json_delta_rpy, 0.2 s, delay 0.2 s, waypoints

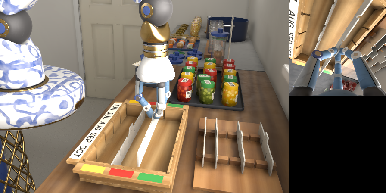R 482 -55 108, 1 1 -100, 100 1 1, 0, tips 0 -10 147, 5 4 146, -6 4 146. Base. Camera 611 -691 427, -22 89 -39, 97 24 0

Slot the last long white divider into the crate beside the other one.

{"arm": {"position": {"x": 0.5, "y": -2.7, "z": -9.0}, "rotation": {"roll": 0.2, "pitch": -0.4, "yaw": 0.1}, "thumb": {"thumb_x": 0.0, "thumb_y": 13.8, "thumb_z": -7.6}, "index": {"index_x": -15.1, "index_y": -9.9, "index_z": -11.2}, "middle": {"middle_x": 15.3, "middle_y": -9.8, "middle_z": -11.3}}, "base": {"forward": 0.6, "left": 0.1, "turn_left": 0.0}}
